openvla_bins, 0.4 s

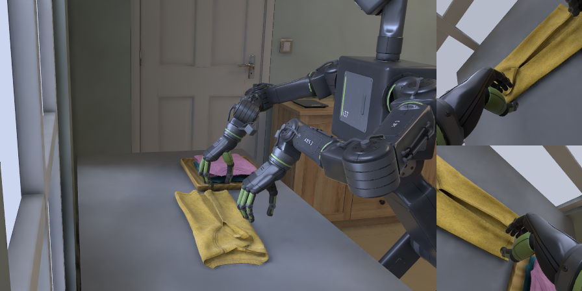R 3 108 1438, 8 96 28, -97 14 -20, 36, tips 15 21 124, 21 72 125, 4 73 125, -13 73 121, -28 75 110. L 105 170 1203, 9 95 29, 99 -13 10, 36, tips 15 -21 125, 21 -73 125, 4 -72 125, -13 -73 122, -27 -75 109. Base. Camera 1331, 4 -96 -27

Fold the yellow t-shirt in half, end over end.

129 127 130 128 89 120 101 128 128 128 128 128 128 128 128 128 128 128 128 128 128 128 104 118 143 128 161 144 100 128 128 128 128 128 128 128 128 128 128 128 128 128 128 128 128 128 128
